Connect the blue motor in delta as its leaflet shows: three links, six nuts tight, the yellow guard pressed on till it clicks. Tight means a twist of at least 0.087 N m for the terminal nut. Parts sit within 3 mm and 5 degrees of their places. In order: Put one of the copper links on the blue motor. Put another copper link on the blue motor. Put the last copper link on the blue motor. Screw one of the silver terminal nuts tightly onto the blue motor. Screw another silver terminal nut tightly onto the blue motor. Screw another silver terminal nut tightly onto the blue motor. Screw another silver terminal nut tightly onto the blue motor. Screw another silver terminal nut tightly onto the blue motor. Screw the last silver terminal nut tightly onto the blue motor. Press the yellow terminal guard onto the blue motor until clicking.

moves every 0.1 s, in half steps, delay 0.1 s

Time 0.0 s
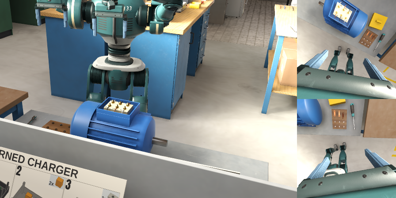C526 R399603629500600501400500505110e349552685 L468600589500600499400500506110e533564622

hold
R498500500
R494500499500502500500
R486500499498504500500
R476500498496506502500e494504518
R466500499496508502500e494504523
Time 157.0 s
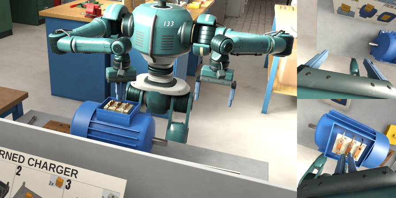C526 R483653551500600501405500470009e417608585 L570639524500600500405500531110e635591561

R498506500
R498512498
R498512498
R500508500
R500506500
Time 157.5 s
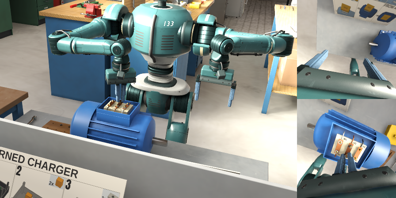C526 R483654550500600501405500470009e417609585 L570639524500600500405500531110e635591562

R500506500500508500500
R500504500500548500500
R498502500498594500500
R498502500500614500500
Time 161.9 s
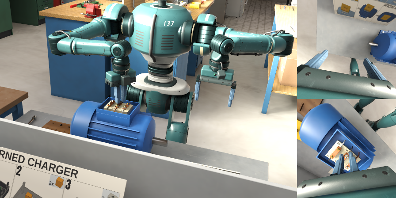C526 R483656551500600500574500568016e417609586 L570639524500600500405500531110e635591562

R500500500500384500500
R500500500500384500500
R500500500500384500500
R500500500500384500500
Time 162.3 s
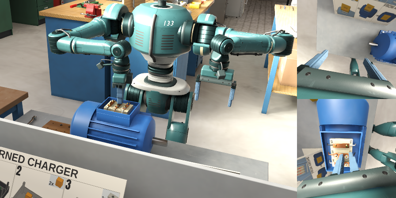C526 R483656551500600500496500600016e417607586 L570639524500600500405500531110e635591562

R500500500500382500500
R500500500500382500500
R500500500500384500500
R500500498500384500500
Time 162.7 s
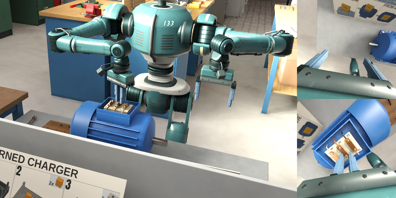C526 R483656551500600500420500560016e416606586 L570639524500600500405500531110e635591562

R500500498500384502500
R500500500500384502500
R500500500500384500500
R500500500500410500500
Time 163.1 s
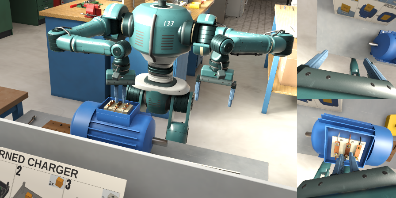C526 R483656550500600500402500478016e416605585 L570639524500600500405500531110e635591562

R500500500500456500500
R500500500500488500500
hold
hold
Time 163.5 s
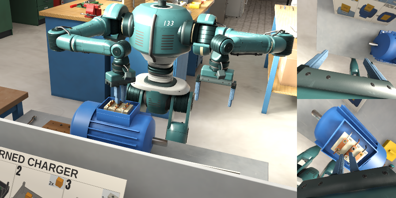C526 R483656550500600500420500441016e416605586 L570639524500600500405500531110e635591562

R500500500500500500484
hold
hold
hold
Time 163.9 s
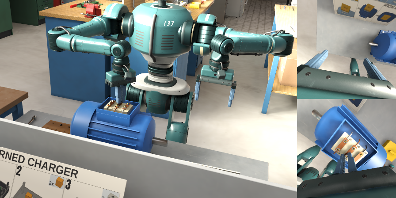C526 R483656551500600500420500440010e416605586 L570639524500600500405500531110e635591562

R498500500500528500500
R500500500500574500500
R500500500500604500500
R500500502500614500500
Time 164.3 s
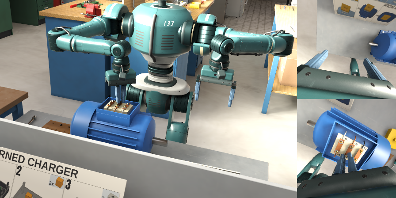C526 R483656551500600500404500473009e416605586 L570639524500600500405500531110e635591562

R500500502500616500500
R500500502500616500500
R500500500500616500500e502498498
R500500500500616500500
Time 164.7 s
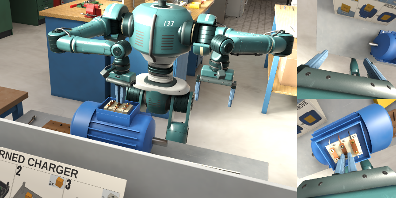C526 R483656551500600500417500555009e416606586 L570639524500600500405500531110e635591562

R500500502500618500500
R500500502500618500500
R500500502500616500500
R500500502500616500500
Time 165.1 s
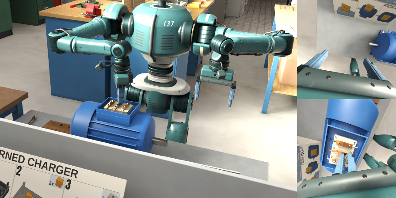C526 R483656551499600500490500599009e417607585 L570639524500600500405500531110e635591562

R500500502500616500500
R500500502500616500500
R500500502500616500500
R500500502500616500500
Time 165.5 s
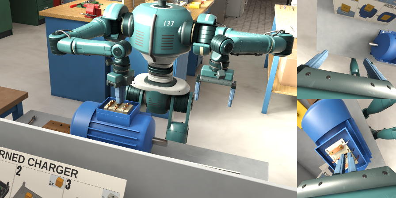C526 R483656551499600500576500565009e417609585 L570639524500600500405500531110e635591562

R500500502500618500500
R500500502500618500500
R500500502500616500500
R500500502500616500500
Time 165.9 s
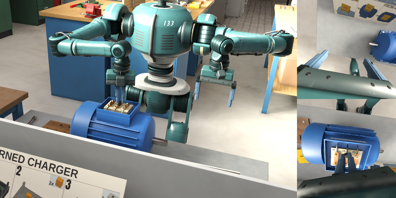C526 R483656551500600500600500493009e417610586 L570639524500600500405500531110e635591562

R500500502500618500500
R500500502500616500500
R500500502500616500500
R500500502500616500500e498502502
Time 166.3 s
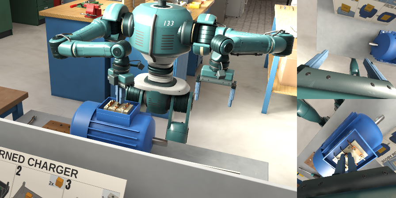C526 R483656551500600500559500419009e418613586 L570639524500600500405500531110e635591562

R500500502500590500500
R500500502500544500500
R500500502500512500510
R500500502502502500507
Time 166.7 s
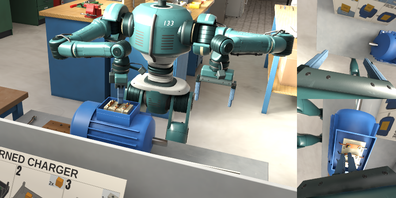C526 R483656551500600500511500401009e418613586 L570639524500600500405500531110e635591562

hold
hold
R500500498500472500500
R500500498500426500500
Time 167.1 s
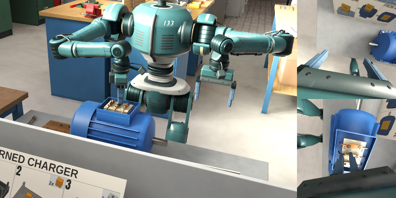C526 R483656551500600501513501401016e418613586 L570639524500600500405500531110e635591562

R500500500500394500500
R500500500500386498500
R500498500500384498500
R498500500500384500500
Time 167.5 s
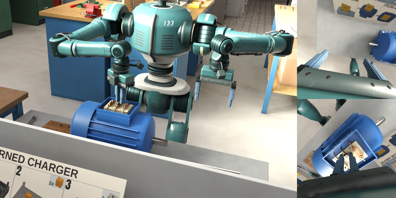C526 R483656551500600501578500437016e417612586 L570639524500600500405500531110e635591562

R500500500500384500500
R500500500500382500500
R500500500500382500500
R500500500500384500500
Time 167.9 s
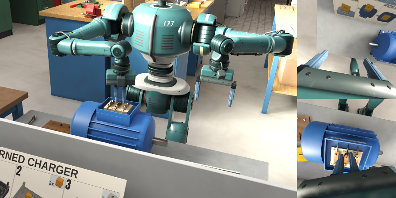C526 R483656551500600501598500520016e417610585 L570639524500600500405500531110e635591562

R500500500500384500500
R500500500500384498500
R500500500500384498500
R500500500500384500500
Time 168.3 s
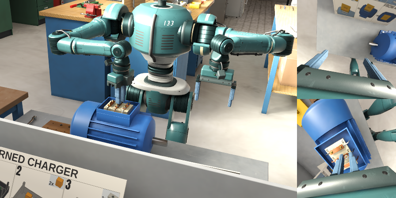C526 R483656551500600501548499588016e417608585 L570639524500600500405500531110e635591562

R500500500500384500500
R500500500500384500500
R500500500500384500500
R500500500500384500500
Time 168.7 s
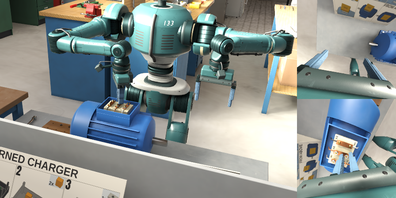C526 R483656551500600500464500593016e417607586 L570639524500600500405500531110e635591562

R500500500500384500500
R500500500500384500500
R500498500500382500500
R500498500500382500500
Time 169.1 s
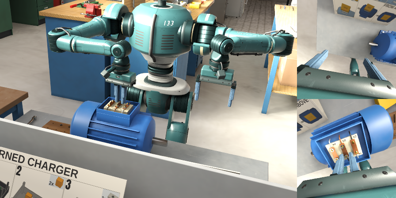C526 R483656551500600500405500532016e416606586 L570639524500600500405500531110e635591562

R500500500500384500500
R500502500500384500500
R500500500500410500500
R500500500500456500500
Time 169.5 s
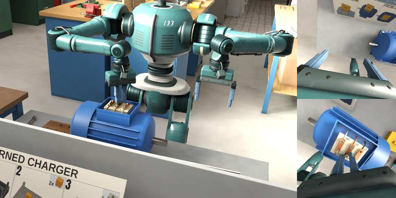C526 R483656551501600500414501450016e416605586 L570639524500600500405500531110e635591562

hold
hold
R500500500500500500484
hold
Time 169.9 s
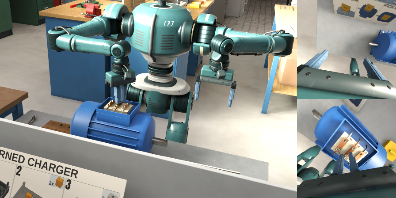C526 R483656551501600500420501441015e416605586 L570639524500600500405500531110e635591562

hold
hold
R500500500500510500500
R500500498500550500500
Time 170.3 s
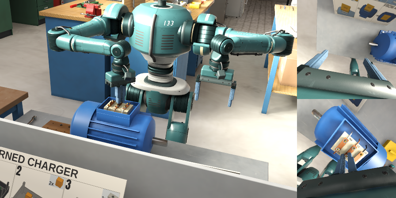C526 R483656551501600500418501443009e416605586 L570639524500600500405500531110e635591562

R500500498500592500500
R500500498500612500500
R500500498500616500500
R500500498500616500500
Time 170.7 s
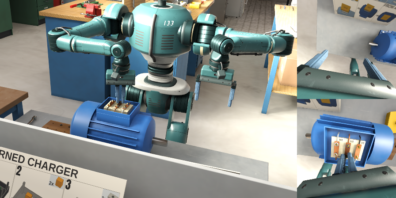C526 R483656551500600500400500504009e416605586 L570639524500600500405500531110e635591562

R500500498500616500500
R500500498500616500500
R498500498500618500500
R498500498498618500500e500498500
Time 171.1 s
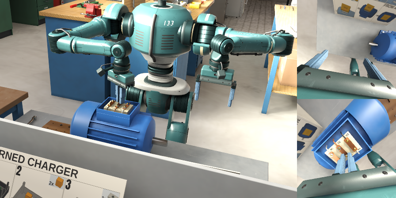C526 R483656551500600501439500579009e417607585 L570639524500600500405500531110e635591562

R498500500498616502500
R498500500500616500500
R498500500500616500500
R498500500500616500500
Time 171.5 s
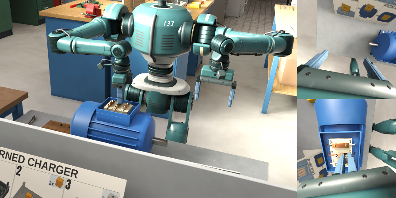C526 R483656551500600500532500595009e417608585 L570639524500600500405500531110e635591562

R498500500500618500500
R498500500500618500500
R498500500500616500500
R500500502500616500500
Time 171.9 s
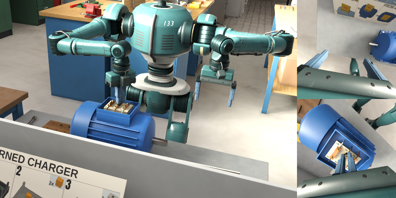C526 R483656550500600500589500546009e417609586 L570639524500600500405500531110e635591562

R500500502502616500500
R500500502502616500500
R500500502500616500500
R500500502500616500500
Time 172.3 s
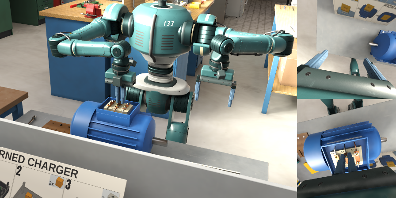C526 R483656550500600500592500462009e417611586 L570639524500600500405500531110e635591561

R500500502500618500500
R500500500502618500500
R502500500502608500500
R502500500500568500500
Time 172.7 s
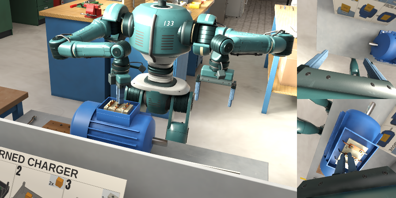C526 R483656550500600501530501405009e418613586 L570639524500600500405500531110e635591562

R502500500500524500510
R502500500500504500507
R500500500
hold
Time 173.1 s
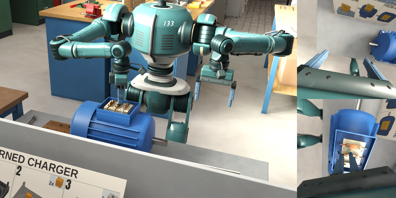C526 R483656551500600501510501401016e418614586 L570639524500600500405500531110e635591562

R500500500500490500500
R500500500500450500500
R500500500500408500500
R500500500500388500500
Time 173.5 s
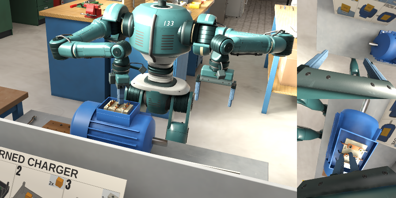C526 R483656551500600500535500406016e418614586 L570639524500600500405500531110e635591562

R500500500500384500500
R500498500500384500500
R498498500500384500500
R498500500500384500500
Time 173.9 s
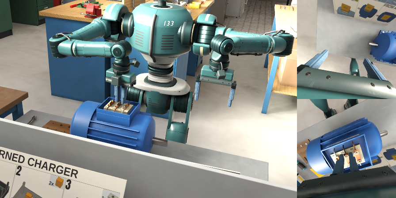C526 R483656551500600500594500466016e418612586 L570639524500600500405500531110e635591562

R500502500500384500500
R500500500500384500500
R500500500500384500500
R500500500500384500500
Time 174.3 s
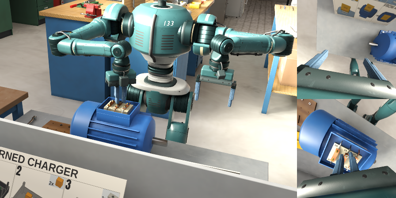C526 R483656551500600500581500559016e417609586 L570639524500600500405500531110e635591562

R500500500500384500500
R500500500500384500500
R500500500500382500500
R500500500500382500500
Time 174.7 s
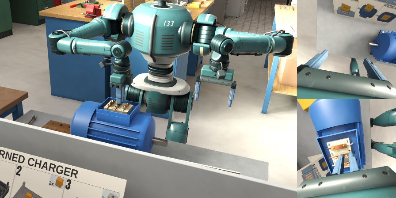C526 R483656551500600500517500598016e417608586 L570639524500600500405500531110e635591562

R500500500500384500500
R500500500502384500500
R500500500502384500500
R500500498500384500500
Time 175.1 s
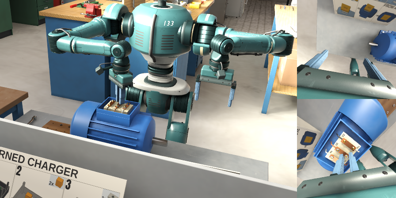C526 R483656551500600500436500577016e417607586 L570639524500600500405500531110e635591562

R500500500500382500500
R500500500500382500500
R500500500500384500500
R500500500500384500500
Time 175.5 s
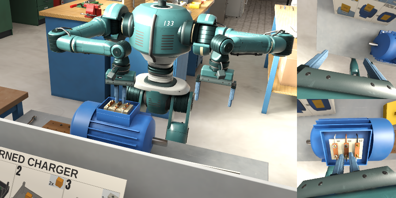C526 R483656551500600500401500489016e416605586 L570639524500600500405500531110e635591562

R500498500500392500500
R500498500500432500500
R500500500
R500502500500496500500
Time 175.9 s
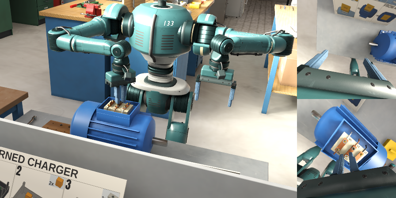C526 R483656551500600500419500441016e416605586 L570639524500600500405500531110e635591562

hold
R500500500
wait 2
R500498500500500500484
hold
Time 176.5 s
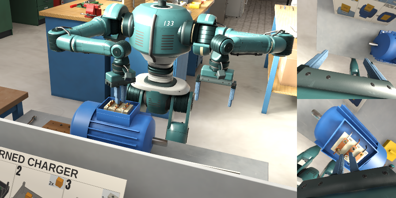C526 R483656551500600500419500441016e416605586 L570639524500600500405500531110e635591562

hold
hold
R500500500500508500500
R500500500500548500500
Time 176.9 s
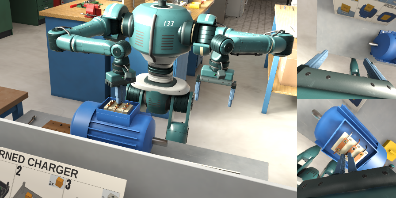C526 R483656551500600500419500441009e416605586 L570639524500600500405500531110e635591562

R500500500500592500500
R500500500500612500500
R500500500500616500500e500498500
R500500500500616500500
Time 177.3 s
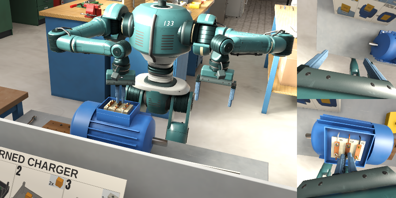C526 R483656551500600500400500504009e416606585 L570639524500600500405500531110e635591562

R500500500500618500500
R500500500500618500500
R500500500500616500500
R500500500500616500500
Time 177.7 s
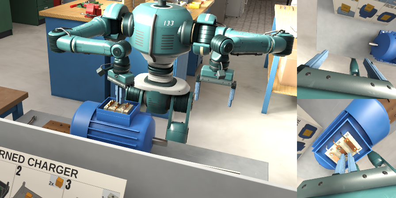C526 R483656551500600500439500579009e417606585 L570639524500600500405500531110e635591562

R500500500500616500500
R500500500500616500500
R500500500500616500500
R500500500500616500500
